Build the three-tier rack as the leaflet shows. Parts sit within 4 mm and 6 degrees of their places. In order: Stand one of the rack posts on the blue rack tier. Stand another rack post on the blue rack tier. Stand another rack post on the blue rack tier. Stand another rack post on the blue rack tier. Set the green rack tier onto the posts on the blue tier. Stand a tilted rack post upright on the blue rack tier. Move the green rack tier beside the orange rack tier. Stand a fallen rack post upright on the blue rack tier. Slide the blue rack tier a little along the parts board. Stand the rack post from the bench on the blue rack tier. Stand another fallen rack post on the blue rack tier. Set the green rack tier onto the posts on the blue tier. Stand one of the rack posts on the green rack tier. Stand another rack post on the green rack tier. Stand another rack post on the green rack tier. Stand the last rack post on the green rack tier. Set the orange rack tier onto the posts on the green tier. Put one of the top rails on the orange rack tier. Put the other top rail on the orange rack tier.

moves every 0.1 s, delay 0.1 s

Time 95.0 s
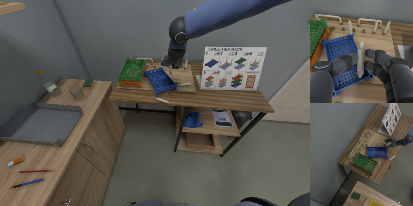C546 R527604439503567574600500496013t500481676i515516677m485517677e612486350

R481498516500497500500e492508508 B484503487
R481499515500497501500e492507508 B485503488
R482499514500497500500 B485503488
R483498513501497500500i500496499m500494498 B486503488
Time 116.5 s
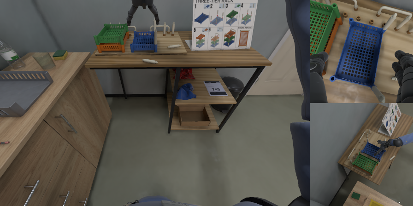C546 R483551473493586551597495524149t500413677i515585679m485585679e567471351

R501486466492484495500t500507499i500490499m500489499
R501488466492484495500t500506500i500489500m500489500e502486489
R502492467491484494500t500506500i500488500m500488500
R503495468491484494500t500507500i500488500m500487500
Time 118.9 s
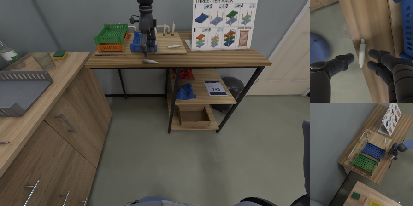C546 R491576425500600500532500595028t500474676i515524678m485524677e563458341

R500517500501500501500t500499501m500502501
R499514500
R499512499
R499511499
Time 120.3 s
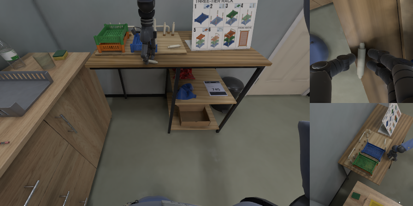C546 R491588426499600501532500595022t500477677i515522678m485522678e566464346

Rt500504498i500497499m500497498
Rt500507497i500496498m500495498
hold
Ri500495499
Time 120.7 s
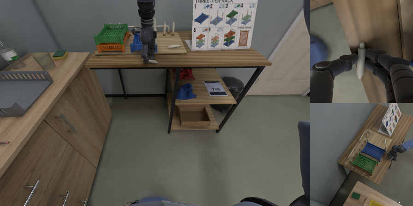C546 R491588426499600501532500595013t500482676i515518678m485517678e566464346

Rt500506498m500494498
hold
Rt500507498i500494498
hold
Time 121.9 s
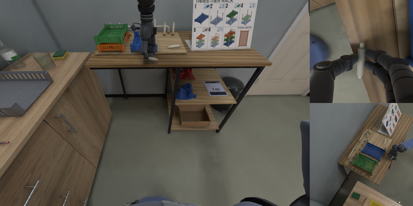C546 R491583426499600501532500595012t500482676i515517678m485517678e565461344

R499490499
hold
hold
hold
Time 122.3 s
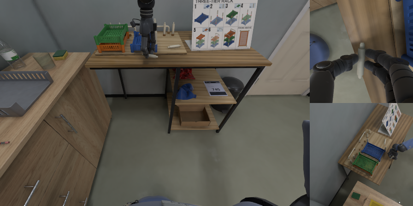C546 R491579426499600501532500595012t500482676i515517678m485517678e565460343

R498496499502501502500
R497493500504502505500
R497490501507504508500
R496488501509505510500
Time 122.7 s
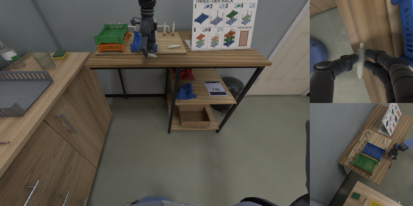C546 R490578426494600505534497594012t500482676i515517678m485517678e569460343

R494486501511506512500
R492485500512507513500
R492485500512507513500
R492485501512507513500
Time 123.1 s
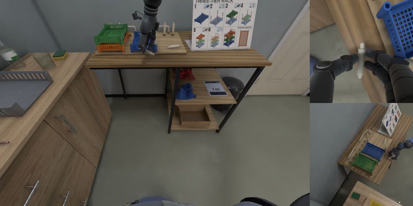C546 R487572427479595522544489589012t500482676i515517678m485517678e587461340

R493486501512507514500
R493487501512507514500
R493487502512507513500
R491489504512507513500
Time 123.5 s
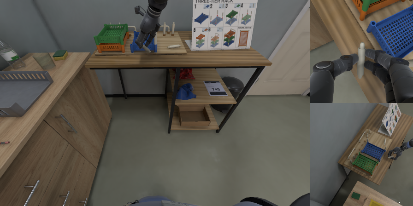C546 R484566429465584541556484582012t500482676i515517678m485517678e603464338

R489491505512507513500
R489493507512507513500
R489493508513506513500
R489493508513506513500e513518507
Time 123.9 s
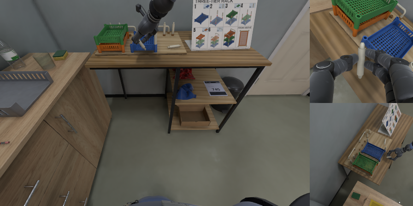C546 R479562433456568558567482572012t500482676i515517678m485517678e611469338

R489494508512507514500e509518509
R489494508512507514500
R489494508513507513500
R488495508513507513500
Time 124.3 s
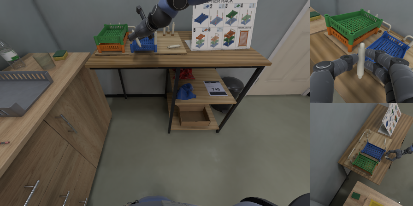C546 R475560437451547573577485562012t500482676i515517678m485517678e614476342

R487494508513507513500
R487495509513506513500
R487497511513506513500
R488499514512507512500e487528521
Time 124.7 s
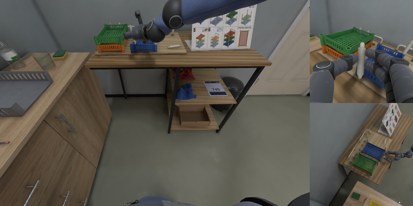C546 R470557441452523585585490551012t500482676i515517678m485517678e613485348

R488503517511506511500e482525521
R488506518510505510500e479523520
R491506516508504508500
R494505512506503506500
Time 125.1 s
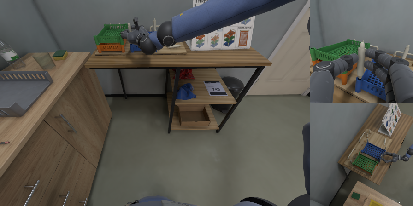C546 R466558449458504591591497542012t500482676i515517678m485517678e606495357

R496501506
R498500501
R499499499501500500500
R499499499
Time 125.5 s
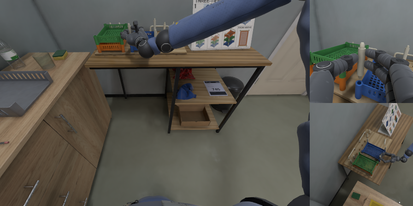C546 R465558452459499591591499541012t500482676i515517678m485517678e602497359

hold
hold
hold
R499504499
R498510499
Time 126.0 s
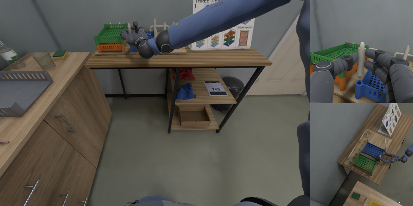C546 R465559452460498591591499540012t500482676i515517678m485517678e601497359

R498513499
R499512499
R500510499
R499509499
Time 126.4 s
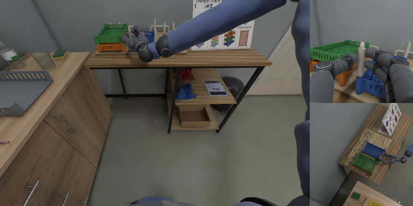C546 R465564452460499591591499540012t500482676i515517678m485517678e599498361

R499505499
hold
R499500499
hold
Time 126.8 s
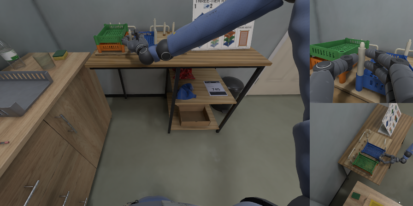C546 R465566452460498591591499540012t500482676i515517678m485517678e597499361

R499500499499500499500t500505498i500496499m500496499
Rt500502500i500499500m500499500
R499499499t500499500i500501500m500501500
R499499499500500500500t500498500i500502500m500502500
Rt500497500i500503500m500503500
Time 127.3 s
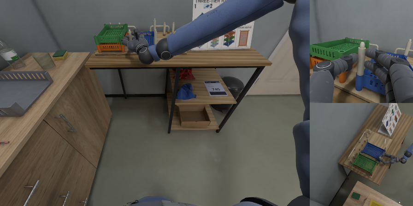C546 R465566452460499591591499540014t500482677i515518678m485518678e598499361

Rt500496500i500504500m500504500
Rt500493500i500506500m500506500
Rm500505500
hold
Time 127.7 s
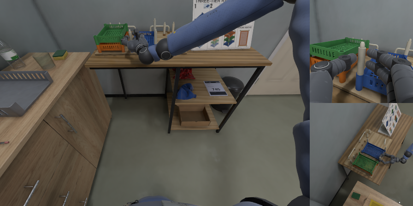C546 R465567452460499591591499540022t500477677i515522678m485522678e598499361

hold
Ri500501500
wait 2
R498498499497500499500
R498497499494500497500
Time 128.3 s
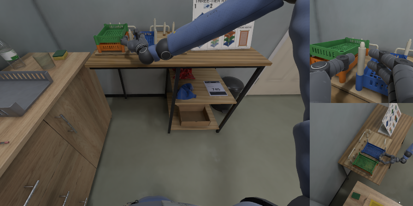C546 R465566452460499591591499540030t500473677i515525678m485525678e598499361

R499495499491500496500
R499494500489500495500
R498493500487500494500
R498493500486500494500
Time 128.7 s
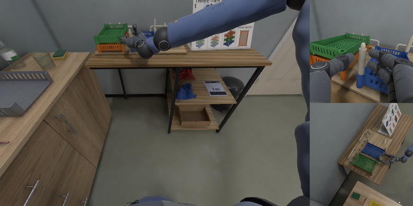C546 R464566452460512591591499541030t500473677i515525678m485525678e604503361

R499493500486500494500
R499494500486500494500
R498493501486501494500
R498493501486501494500
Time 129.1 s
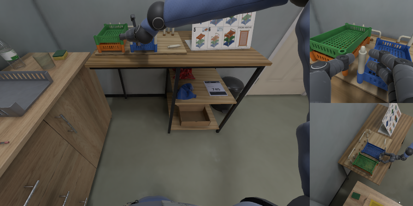C546 R464564452461532586591500541030t500473677i515526678m485525678e604500360

R498494501487501494500
R498494500488500494500
R498496499490500495500
R499496500493500497500
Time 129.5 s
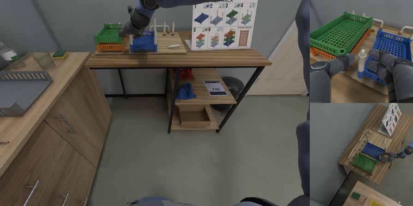C546 R464563453465551578591500541030t500473677i515526678m485525678e598493359

hold
R499498499499500499500
hold
hold
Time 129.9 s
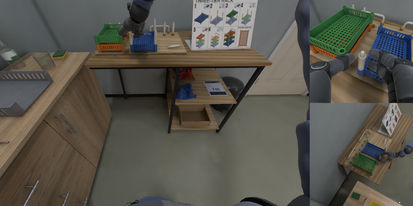C546 R464562453466557575591500541030t500473677i515526678m485525678e596491358

hold
Rt500505500i500495500m500495500
R499498500t500512500i500488500m500488500
Rt500503499i500497499m500497499
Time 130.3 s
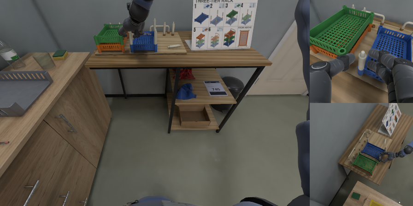C546 R464562453467557575591500541025t500476677i515523678m485523678e596491358

Rt500503500i500497500m500497500
Rt500501500i500499500m500498500
Rt500506499i500495499m500495499
Rt500509497i500493498m500492498
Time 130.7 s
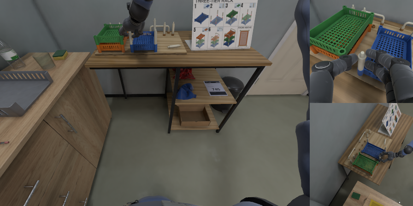C546 R464562453467557575591500541015t500481677i515518678m485518679e596491358

Rt500510496i500492497m500492497
R499498499m500492497
R499494499m500492497
R499489499i500494498
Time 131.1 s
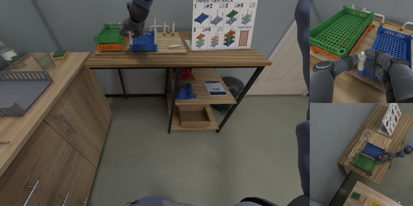C546 R464562453467557575591500541011t500483676i515516677m485517678e596491358

R499486499
R499486499
R499487499
R499489499
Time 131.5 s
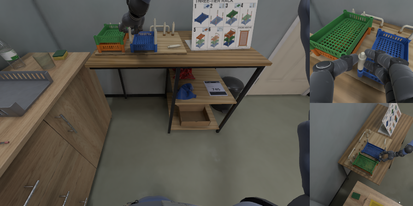C546 R464557453466557575591500541011t500483676i515516677m485517678e596489357

R499492499
hold
hold
hold
R499497508500501500500
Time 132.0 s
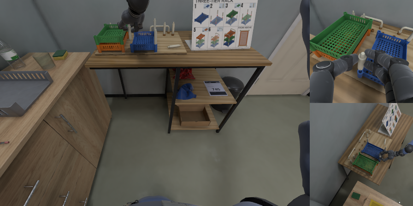C546 R464554453467557575591500541011t500483676i515516677m485517678e596488357

R499496520
R499495533499502499500
R500494542
R499493548500502499500e479507509
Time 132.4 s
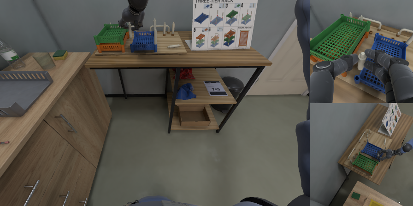C546 R464553461468558575592500539011t500483676i515516677m485517678e592489358

R500494552500502499500e474508510
R498495554500502499500
R498498555500503499500
R496501555500503498500
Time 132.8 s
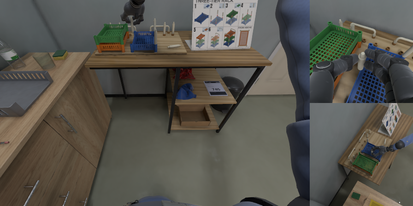C546 R464552484471560575593499537011t500483676i515516677m485517678e582492362

R495502553500504498500
R495503548
R496504541
R497503531
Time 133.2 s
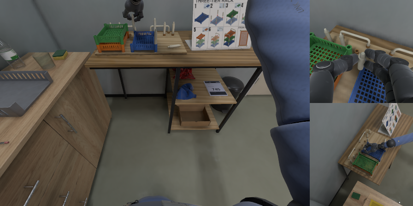C546 R463553506475562575594498533011t500483676i515516677m485517678e563498366

R497501521
R498499511
hold
hold
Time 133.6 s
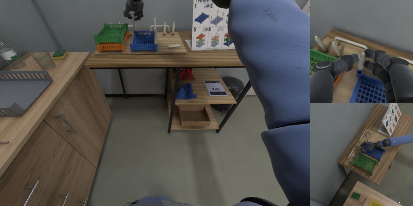C546 R462555517476561575594498533011t500483676i515516677m485517678e554503368

hold
hold
hold
R499504495
R500509492
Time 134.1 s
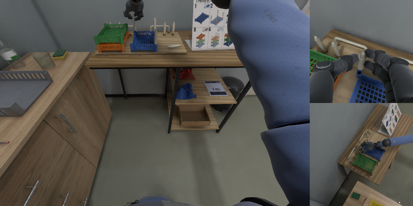C546 R462555517476561576595497533011t500483676i515516677m485517678e554503368

R501511494
R500511497
R499512499
R499510499
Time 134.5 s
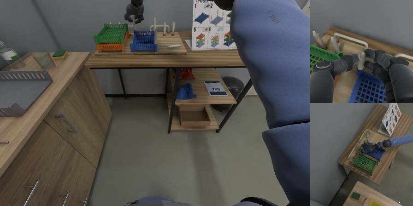C546 R462560515476561576595497532011t500483676i515516677m485517678e557504369

R499505499
hold
R499501499499500500500
hold
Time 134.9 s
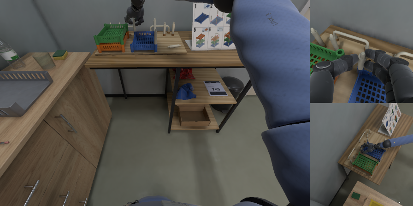C546 R462562515476561576595497533011t500483676i515516677m485516678e558506370

hold
Rt500506498i500496499m500494498
Rt500502499i500499499m500498499
R499500499t500499500i500501500m500501500
Rt500498500i500502500m500502500
Rt500497500i500503500m500503500
Rt500496500i500504500m500504500
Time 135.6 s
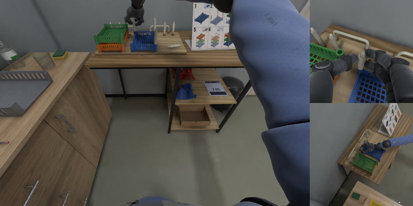C546 R462563515475561575595498533014t500481676i515517677m485518678e557506369

Rt500493500i500507500m500507500
hold
R499497498
Ri500502500
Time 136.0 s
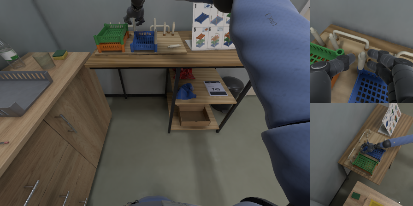C546 R462563515476561575595498533027t500474676i515524677m485525678e557506369

R499498498
hold
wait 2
R499488499
R499476498
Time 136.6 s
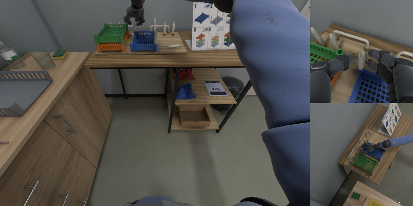C546 R462562515476561575595498533029t500474676i515525677m485526678e558506369

R501464494499501500500
R506460489498504499500
R517471476494509499500
R526486462491513500500
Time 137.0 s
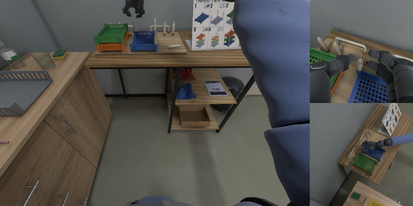C546 R464548512479563575596498529029t500474676i515525677m485526678e556499367

R532494456489516500500
R533496456488516499500
R531496457488516499500
R531497458488517500500
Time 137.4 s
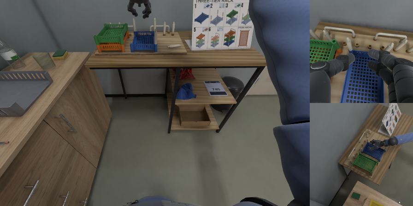C546 R478546494494574567600501508029t500474676i515525677m485526678e563489363

R531497461488517500500e496478489
R531499467488517501500e489470484
R528498473488517502500e485473484
R527499479488517504500e485481488
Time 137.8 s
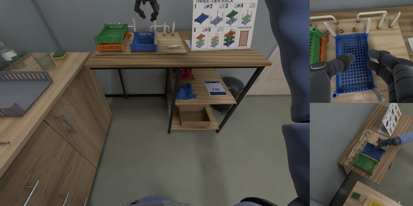C546 R492546479507583555599503483029t500474676i515525677m485526678e565479357

R526500486489517505500e484486491
R525502491490517505500e483492495
R524501493491517505500e485498499
R524501494491517505500e485502501
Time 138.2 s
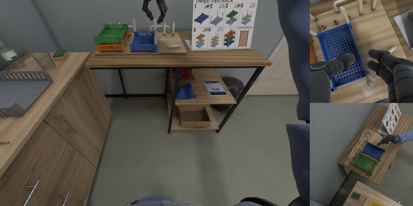C546 R503547473512591540591506459029t500474676i515525677m485526678e561471352

R523501494491516506500e487503502
R523501494492516506500e487503503
R524501494492517506500e488506504
R523501494491517506500e486508504
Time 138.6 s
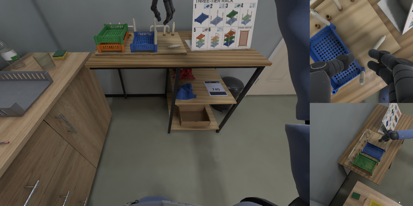C546 R513548471511596525578508438029t500474676i515525677m485526678e558470351

R523502494491516506500e485506504
R523502494492516505500e485506504
R524503494492517505500e487509505
R524507496492517506500
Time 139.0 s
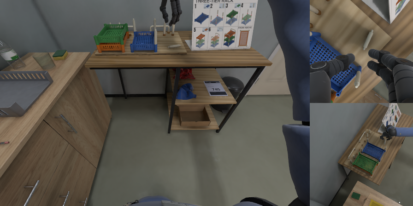C546 R524549468506599511560505420029t500474676i515525677m485526678e554471351

R523520499493516505500
R521534503494516504500
R515540505497512502500e510525517
R509539506499509500500e511517510
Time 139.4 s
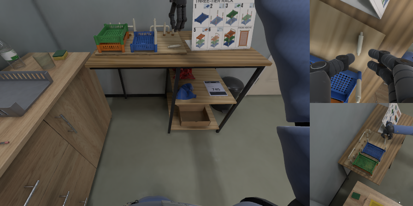C546 R533560469500600500539500408029t500474676i515525677m485526678e555478356

R505530504500506500500
R503520503501503500500
R502510501501502500500
R499503499
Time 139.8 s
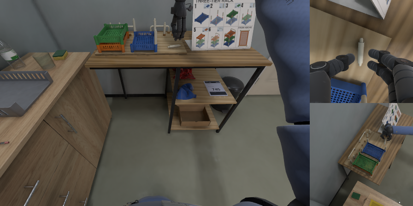C546 R536572471500600500531500405029t500474676i515525677m485526678e560483359

hold
hold
R500507499500499499500
R501515500
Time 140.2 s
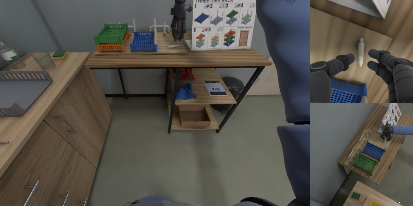C546 R535573472500600500531500405029t500474676i515525677m485526678e561484360

R500517500
R500513499
R499511498
R499510498
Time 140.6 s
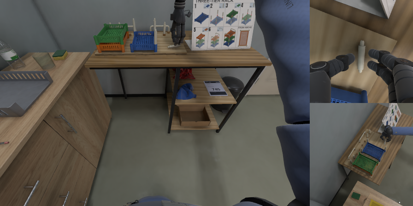C546 R536580472501600500532500405029t500474676i515525677m485526678e563487361

R499510499
R499509499
R499505498
hold
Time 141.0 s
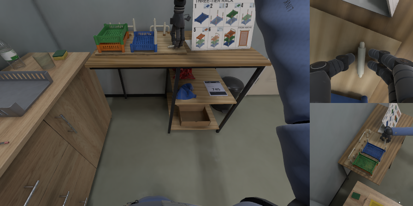C546 R536585472501600500532500405029t500474676i515525677m485526678e565489362

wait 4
R500499499
hold
R500499499
R499499499
hold
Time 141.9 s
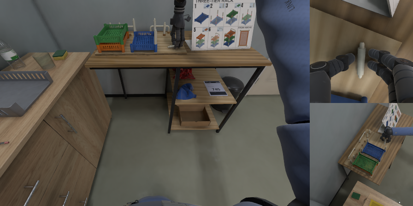C546 R536585472501600500532500405029t500474676i515525677m485526678e566489362

hold
Rt500507500i500493500m500492500
Rt500511500i500489500m500488500
Rt500511500m500488500
Rt500501500i500499500m500498499
